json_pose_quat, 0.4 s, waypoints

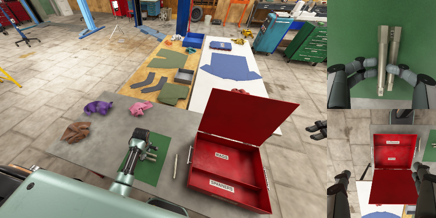R 371 -384 1392, 0 0 -100, 0 100 0, 126, tips 0 -75 146, 12 74 147, -12 74 147. L 389 198 879, 0 0 -100, -100 6 0, 15, tips 0 17 130, 12 -15 131, -12 -15 131. Base. Head 14 49. Camera 128 18 1655, 64 16 -75, 25 -97 0
{"right": {"position": [0.371, -0.384, 1.392], "rotation": [0.001, 0.000, -1.000, -0.001], "gripper": 0.126, "thumb": [0.000, -0.075, 0.146], "index": [0.012, 0.074, 0.147], "middle": [-0.012, 0.074, 0.147]}, "left": {"position": [0.389, 0.198, 0.879], "rotation": [0.002, 0.687, -0.727, 0.001], "gripper": 0.015, "thumb": [0.000, 0.017, 0.130], "index": [0.012, -0.015, 0.131], "middle": [-0.012, -0.015, 0.131]}, "base": [0.000, 0.000, 0.000], "head": [0.250, 0.851]}

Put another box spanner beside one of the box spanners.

{"left": {"position": [0.389, 0.199, 0.880], "gripper": 0.012, "thumb": [0.000, 0.016, 0.130], "index": [0.012, -0.014, 0.131], "middle": [-0.012, -0.014, 0.131]}}
